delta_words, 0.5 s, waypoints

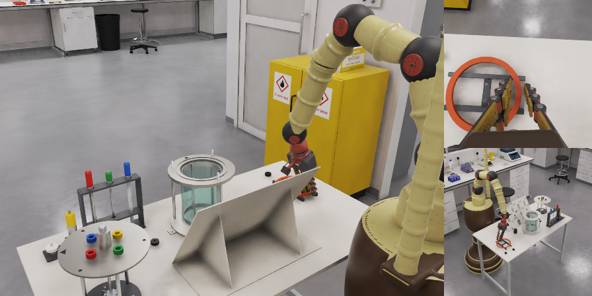R 332 776 1357, 31 92 24, 64 -2 -77, 25. Base. Camera 810, 0 41 91, 100 -1 0

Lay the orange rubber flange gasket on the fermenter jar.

R right 0 close 25 B500500500
